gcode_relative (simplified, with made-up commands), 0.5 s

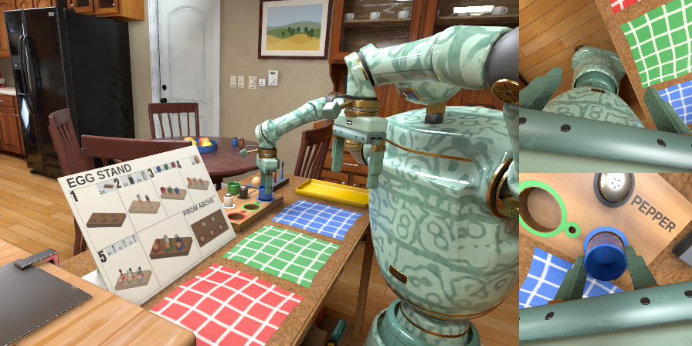R 314 -520 852, 0 0 -100, -10 -99 0, 49. L 348 13 1063, 0 0 -100, 0 -100 0, 110. Base. Camera 788 571 1252, -37 -89 -28, -93 37 4

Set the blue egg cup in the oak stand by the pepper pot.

T1 G91 G1 X-1.3 Y0.6 Z-9.4 A0.0 B0.0 C0.0 S47.0
